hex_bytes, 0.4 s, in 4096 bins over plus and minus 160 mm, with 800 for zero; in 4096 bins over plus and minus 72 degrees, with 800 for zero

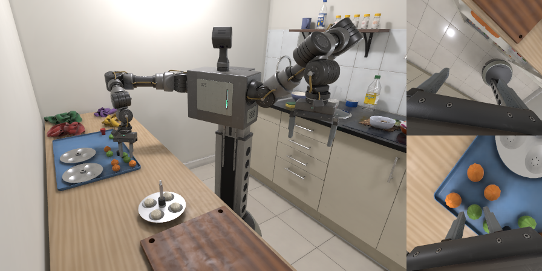R -401 598 1134, -2 98 -20, -100 0 8, 42. L 346 323 732, 0 100 0, -82 0 57, 110. Base. Camera 643, 0 39 92, 100 0 0

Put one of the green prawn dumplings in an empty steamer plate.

7D67F38B88008008009DF800800800800800800000800800800
